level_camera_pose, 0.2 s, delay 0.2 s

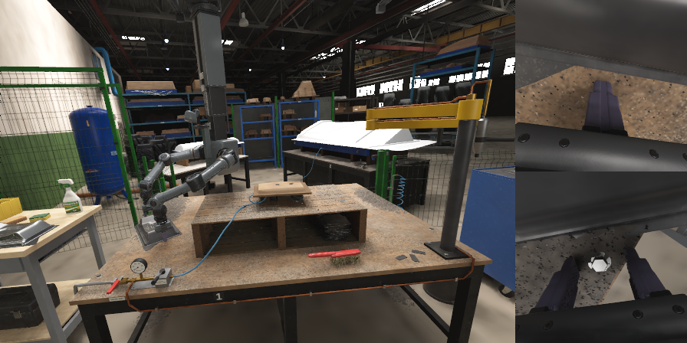R -942 742 1652, 0 100 0, -80 0 -60, 60. L -668 742 1288, 0 100 0, 80 0 61, 0. Base. Camera 1507, -2 24 97, 100 6 0
R265686663500600500420500440060 L333685572500600500580500561000 B500500500

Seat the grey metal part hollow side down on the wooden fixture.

L333686572500600500580500561000
